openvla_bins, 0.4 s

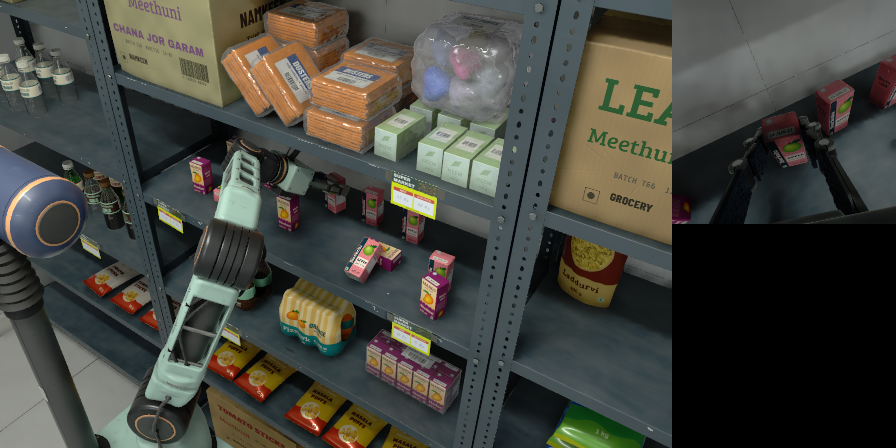R -5 -92 1468, 65 13 75, 64 46 -62, 41. Base. Camera 2021, -1 -80 -59

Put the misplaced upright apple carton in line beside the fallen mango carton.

128 132 95 132 121 116 74 128 128 128
